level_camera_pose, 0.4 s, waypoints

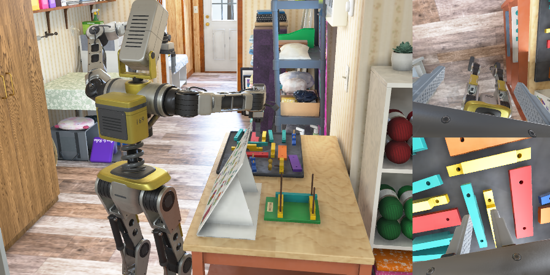R 231 707 2033, 0 100 -1, -14 -1 -99, 30. L -212 393 2070, 0 100 0, 86 0 -52, 110. Base. Camera 797, -1 34 94, 100 3 0
R558677758500600499486499401030 L447598768500600500586500448110 B500500500

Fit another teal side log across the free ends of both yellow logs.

R557677763500600500486500401030
